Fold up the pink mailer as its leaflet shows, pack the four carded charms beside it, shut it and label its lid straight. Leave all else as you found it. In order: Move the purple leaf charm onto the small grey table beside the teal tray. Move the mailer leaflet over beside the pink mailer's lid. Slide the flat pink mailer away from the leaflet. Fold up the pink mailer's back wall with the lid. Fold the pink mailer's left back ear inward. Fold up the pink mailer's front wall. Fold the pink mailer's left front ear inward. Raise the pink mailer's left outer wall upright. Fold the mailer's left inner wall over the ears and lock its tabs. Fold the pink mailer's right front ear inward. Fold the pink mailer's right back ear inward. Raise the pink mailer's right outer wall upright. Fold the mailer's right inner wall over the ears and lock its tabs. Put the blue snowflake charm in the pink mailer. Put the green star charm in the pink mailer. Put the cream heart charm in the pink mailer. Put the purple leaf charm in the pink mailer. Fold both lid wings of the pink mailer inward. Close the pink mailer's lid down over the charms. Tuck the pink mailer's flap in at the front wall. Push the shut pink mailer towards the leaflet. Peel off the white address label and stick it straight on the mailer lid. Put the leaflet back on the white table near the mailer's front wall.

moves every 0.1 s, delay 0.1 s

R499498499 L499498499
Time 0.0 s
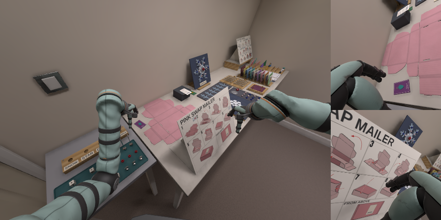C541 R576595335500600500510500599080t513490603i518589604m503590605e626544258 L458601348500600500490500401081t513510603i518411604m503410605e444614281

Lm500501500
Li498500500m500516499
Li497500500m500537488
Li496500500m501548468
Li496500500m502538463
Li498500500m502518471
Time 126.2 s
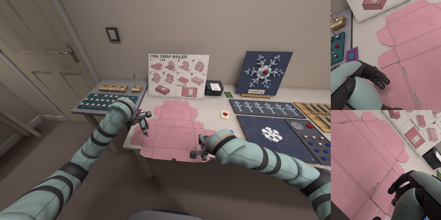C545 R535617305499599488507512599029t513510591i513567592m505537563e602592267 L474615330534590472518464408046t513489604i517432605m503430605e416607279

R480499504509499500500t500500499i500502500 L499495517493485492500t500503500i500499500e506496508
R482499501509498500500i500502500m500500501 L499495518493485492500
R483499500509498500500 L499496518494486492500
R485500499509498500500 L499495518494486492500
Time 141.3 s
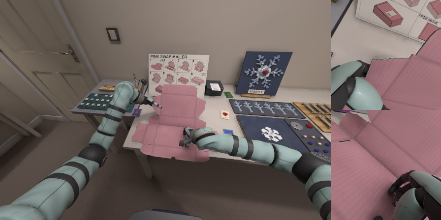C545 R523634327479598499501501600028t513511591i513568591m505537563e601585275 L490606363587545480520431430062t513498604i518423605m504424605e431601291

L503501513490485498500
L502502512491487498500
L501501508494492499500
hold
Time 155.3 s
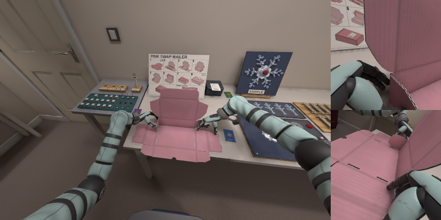C545 R554632338489594468405500531059t512489603i513586605m505537563e601576279 L485626350575563479473500404043t513489604i518433605m503433605e431619269

L508500494499500494500t500488500i500512500m500512500
L510501499498500494500t500489500i499500500m500512500e501500500
Rt499507501 L513501501497500493500t500489500i500497500m500498500e500499502
L513501501498500492500t501500499i500503499m500500499e502499502
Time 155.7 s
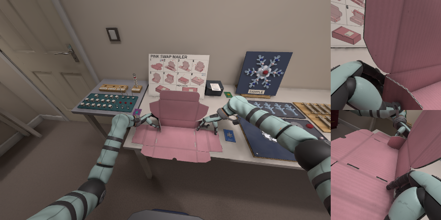C545 R554632338489594468405500531059t512489603i514586605m505537563e601576279 L489626349580555477473500404025t512478605i518439606m503443606e432620267

Rt499506501 L512501501498500493500t501499499i500508499m501502499e502499502
L510502502498500496500t501499499i500510499e501498503
Ri498488502 L508501502500500498500t501496499e499498504
Rt498505500i497488502 L507501502t501494498i500505499m500503499e498498504
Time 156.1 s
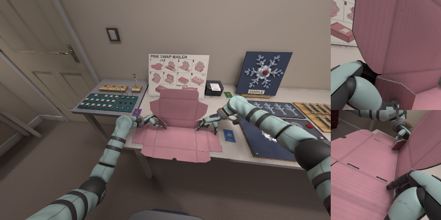C545 R554632338489594468405500531059t513490603i514586605m505537563e601576280 L494627350585547476473500404020t513476604i518443605m504444605e433620268

L506500502t501493498i500505499
L505500502m500503500
Rt499506501 L504500502t500500501i500501500m500500501
Rt499505501 L503500502t499502501
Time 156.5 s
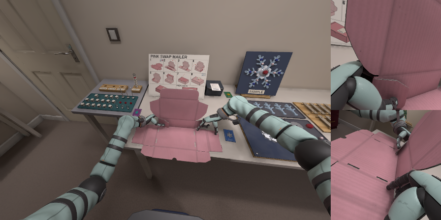C545 R554632338489594468405500531059t512489602i513586605m505537563e601576280 L496627350585547476473500404011t513471602i518448604m504447604e432619269

Lt500502501i500501500m500501500
Lt500499500i500502500
hold
Lt500497499i500502499
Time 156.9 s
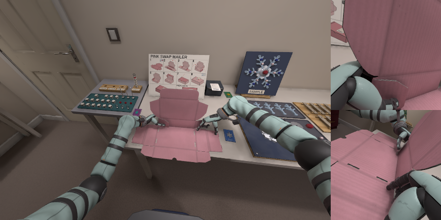C545 R554632338489594468405500531059t512489602i513585605m505537563e601576280 L496627351585547476473501404012t513473603i518449604m504448605e433619269

Lt500499500i500501500
Rt500505501 Lm500501500
hold
Li500501500
Lt500499500m500501500
Rt500506501 Lt500498500
Li500502500
